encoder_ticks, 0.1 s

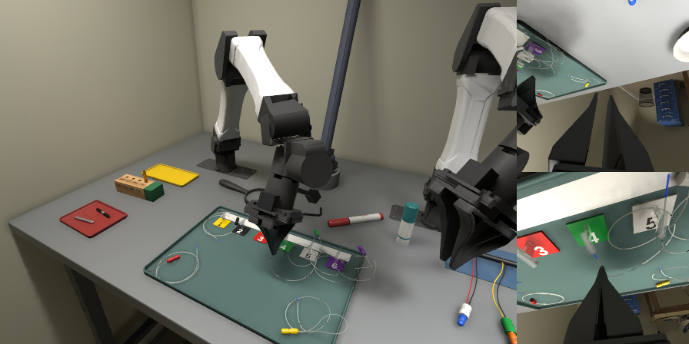R joints 53 29 90 45 113 53, 352 25 26, 47 -3 -88, 7 100 0, 0. L joints -10 -11 115 54 61 -52, 353 296 129, 41 -43 -81, 74 67 2, 14. Camera 751 217 422, -77 -44 -46, -49 87 -1
2646,2378,3069,2558,3334,2651,0,1938,1925,3352,2662,2739,1452,14

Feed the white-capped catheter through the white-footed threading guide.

2652,2374,3073,2558,3334,2651,0,1938,1925,3352,2662,2739,1452,14
